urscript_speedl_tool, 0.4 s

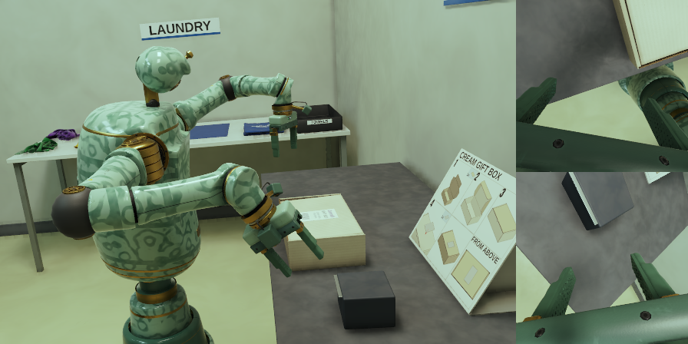R 52 456 923, 57 82 1, 80 -54 -25, 71. L 60 399 1657, 0 100 -1, -54 0 -84, 110. Base. Camera 638, -2 27 96, 100 8 0

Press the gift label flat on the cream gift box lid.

speedl(in_tool([0.000, 0.000, 0.000, 0.00, 0.00, 0.00]), a=5) # right
rq_move(90) # right
speedl(in_tool([-0.135, -0.116, 0.025, -0.02, 0.01, 0.47]), a=5) # left
rq_move(0) # left
set_base([0.000, 0.000, 0.000])
